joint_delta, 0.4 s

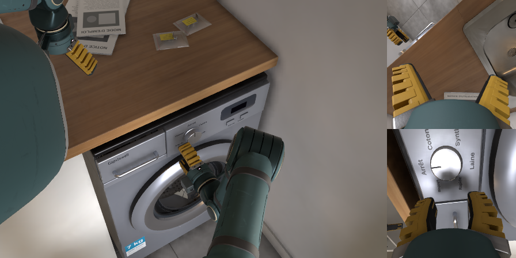R joints 3 86 -12 90 -49 -82 -96, 616 -23 40, 71 70 -1, 2 -3 -100, 51. L joints -3 26 -5 93 -20 62 8, 565 246 370, 0 0 -100, 0 100 0, 87. Torso joints 116. Camera -20 -165 995, 61 11 -79, 22 -97 3

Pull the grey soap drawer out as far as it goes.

R461523550586554460410485 L500500500500500500500501
